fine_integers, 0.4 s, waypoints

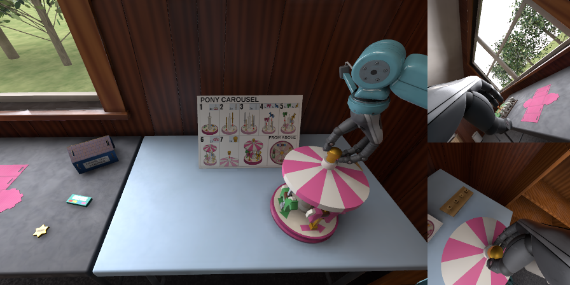R 355 -452 296, 25 32 -91, -57 -71 -41, 27, tips 15 26 124, 21 68 125, 4 68 125. L 389 484 256, 57 31 -76, -67 -36 -65, 38, tips 15 -20 125, 21 -74 126, 4 -74 126. Base. Head -22 41. Camera 135 -31 644, 70 -28 -66, -37 -93 0
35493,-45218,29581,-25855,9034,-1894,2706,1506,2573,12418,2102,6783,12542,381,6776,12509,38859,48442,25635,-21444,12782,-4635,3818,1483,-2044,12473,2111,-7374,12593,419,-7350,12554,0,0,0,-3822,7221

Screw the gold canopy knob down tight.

35465,-45238,29696,-25629,9687,-2031,1234,1629,3066,12321,2059,6521,12408,372,6600,12422,38838,48442,25642,-21442,12781,-4637,3817,1473,-2056,12473,2107,-7380,12590,422,-7356,12550,7,-8,-2,-3813,7227
